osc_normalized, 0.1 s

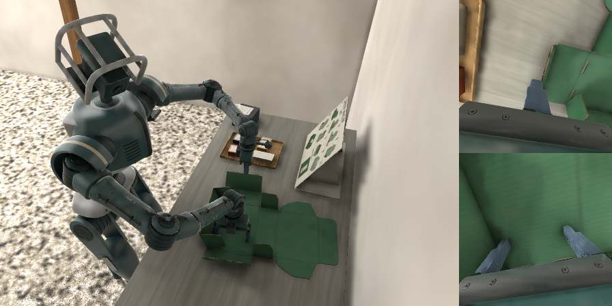R 471 -38 16, -1 10 -99, 100 8 0, 100. L 452 262 87, 1 1 -100, 9 -100 -1, 0. Base. Camera 679 -941 1136, -19 76 -62, 97 26 2

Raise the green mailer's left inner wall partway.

[0.000, 0.000, 0.000, 0.000, 0.000, 0.000, -0.82, -0.012, 0.093, -0.092, -0.006, 0.002, -0.001, 1.00, 0.000, 0.000, 0.000]
